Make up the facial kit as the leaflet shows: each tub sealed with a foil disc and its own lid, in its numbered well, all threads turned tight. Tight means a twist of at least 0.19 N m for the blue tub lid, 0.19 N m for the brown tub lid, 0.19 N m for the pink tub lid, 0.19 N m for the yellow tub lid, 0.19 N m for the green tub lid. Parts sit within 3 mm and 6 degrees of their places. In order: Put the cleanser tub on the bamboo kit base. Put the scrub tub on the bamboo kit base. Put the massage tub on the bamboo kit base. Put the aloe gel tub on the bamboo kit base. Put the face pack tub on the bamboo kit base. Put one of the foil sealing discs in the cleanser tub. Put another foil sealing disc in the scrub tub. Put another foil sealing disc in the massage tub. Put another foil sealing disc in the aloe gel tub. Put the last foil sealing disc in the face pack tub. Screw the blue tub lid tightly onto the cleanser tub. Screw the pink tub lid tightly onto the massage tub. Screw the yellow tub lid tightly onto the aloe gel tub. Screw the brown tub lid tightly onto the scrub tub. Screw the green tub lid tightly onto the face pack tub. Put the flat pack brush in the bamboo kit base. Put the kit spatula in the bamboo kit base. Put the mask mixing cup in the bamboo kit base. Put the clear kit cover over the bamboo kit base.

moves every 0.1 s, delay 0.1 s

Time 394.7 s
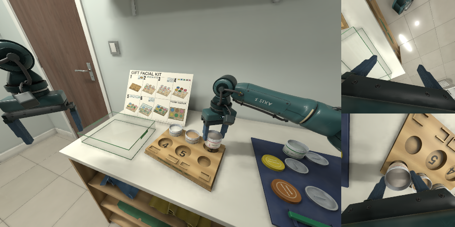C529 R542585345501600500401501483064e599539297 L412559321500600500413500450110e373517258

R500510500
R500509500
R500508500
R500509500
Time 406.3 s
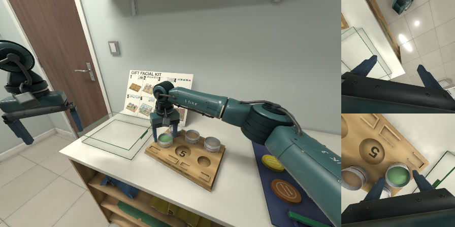C529 R493588352500600501406500466076e555540311 L412559321500600500413500450110e373517258

R533477497500504500500
R549485496500508500500
R560492495499511500500
R563496494499512500500
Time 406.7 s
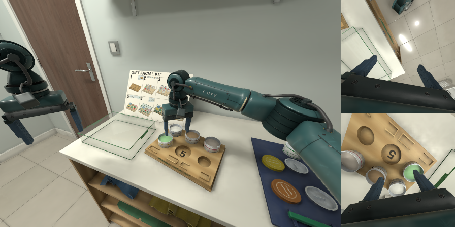C529 R508580350500600501403500474080e567536309 L412559321500600500413500450110e373517258

R564498494500513500500
R565498494500513500500
R564498494499513500500
R564498494499514500500
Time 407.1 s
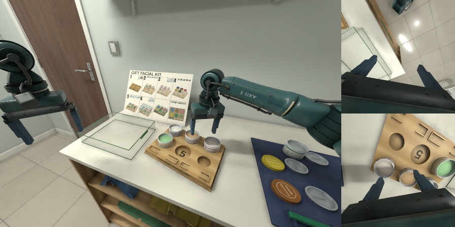C529 R535579348499600501400500492080e590537302 L412559321500600500413500450110e373517258

R564498494499514499500
R564497494500513499500
R564497494500513500500
R565497494500513500500e530499469
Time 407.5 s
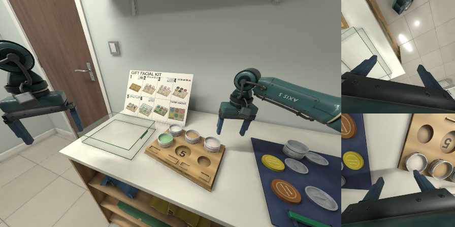C529 R562578345500600501401500512080e607538291 L412559321500600500413500450110e373517258

R565498494499513500500e525498471
R564497494500514500500
R563497494500514500500
R563497495500513499500
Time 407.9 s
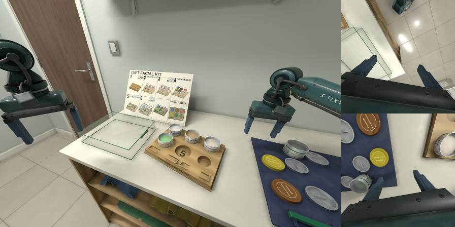C529 R589577342499600500405499531080e619538278 L412558321500600500413500450110e373517258

R562498495500512499500
R561498494500512500500
R554500495500509500500
R544504496500506500500
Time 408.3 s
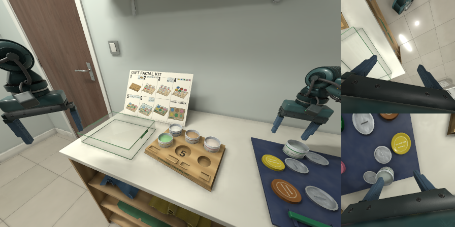C529 R615576340499600500412499547080e624539269 L412558322500600500413500450110e373517258

R530509498
R516512499500501499500
R506511500
R502506500
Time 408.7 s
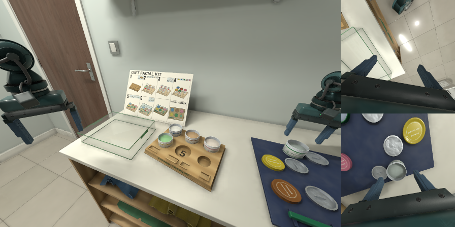C529 R625579339500600500414500551080e626540266 L412558321500600500413500450110e373517258

R500502500
hold
hold
hold
R502509500
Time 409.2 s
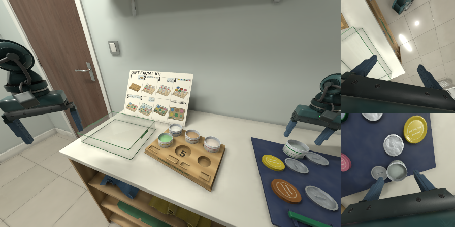C529 R626580339500600500414500551080e626540266 L412558321500600500413500450110e373517258

R504519500
R504524499
R501521500
R500516500
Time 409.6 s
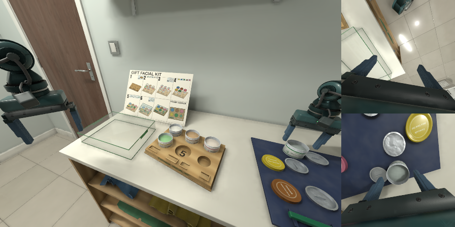C529 R627587339500600500414500551080e626542265 L412558321500600500413500450110e373517258

R500513500
hold
R500502500
hold
